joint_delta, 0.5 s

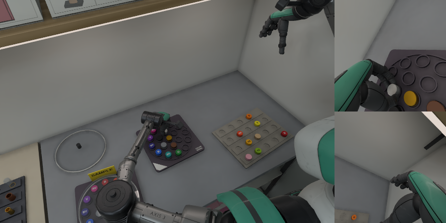R joints 104 22 -42 80 51 -114 36, 570 -132 424, 0 0 -100, 100 0 0, 96, tips 15 -12 123, 21 106 124, 4 106 125, -13 107 122, -28 104 102. L joints 77 61 -78 92 78 -47 3, 590 264 29, 0 1 -100, -88 47 0, 19, tips 15 -30 124, 24 -64 125, 7 -64 125, -10 -43 56, -22 -42 51. Torso joints 224. Base. Camera -14 377 821, 66 -14 -73, -24 -97 -3

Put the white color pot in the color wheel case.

R500500500499500500500500 L497499500498500503499503t500501500i500498500m500498500r500500500l501501501
